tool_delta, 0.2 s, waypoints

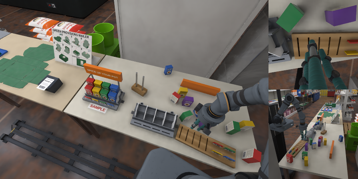R 368 709 247, 0 100 1, 97 0 26, 28. Base. Camera 817, 0 81 59, 100 0 0

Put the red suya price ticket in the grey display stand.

R462538511500499469500 B500500500
